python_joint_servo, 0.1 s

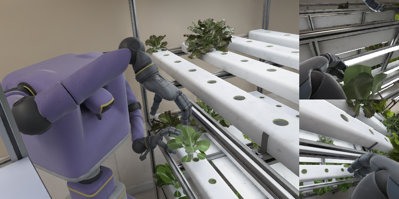R joints 105 27 -76 87 -112 94 -123, 568 -135 1251, -5 -4 -100, 100 -3 -5, 83, tips 17 -11 104, 26 92 107, 7 92 107. L joints 10 21 -57 95 -105 -71 112, 452 132 961, 97 13 -19, -18 -4 -98, 83, tips 18 17 101, 26 -91 107, 7 -91 107. Torso joints 417. Camera 836 -659 1565, -48 78 -41, 87 48 -11
right.servo_j([1.830, 0.468, -1.333, 1.518, -1.955, 1.643, -2.141])
right.gripper.move(0.083)
right.move_thumb(0.017, -0.011, 0.104)
right.move_index(0.026, 0.092, 0.107)
right.move_middle(0.007, 0.092, 0.107)
left.servo_j([0.168, 0.374, -0.993, 1.656, -1.834, -1.241, 1.963])
left.gripper.move(0.083)
left.move_thumb(0.018, 0.017, 0.101)
left.move_index(0.026, -0.091, 0.107)
left.move_middle(0.007, -0.091, 0.107)
torso.move(0.417)

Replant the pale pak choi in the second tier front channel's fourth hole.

right.servo_j([1.829, 0.468, -1.333, 1.519, -1.955, 1.643, -2.141])
left.servo_j([0.180, 0.388, -0.965, 1.619, -1.818, -1.249, 1.994])
left.gripper.move(0.077)
left.move_thumb(0.017, 0.012, 0.102)
left.move_index(0.026, -0.084, 0.108)
left.move_middle(0.007, -0.088, 0.107)
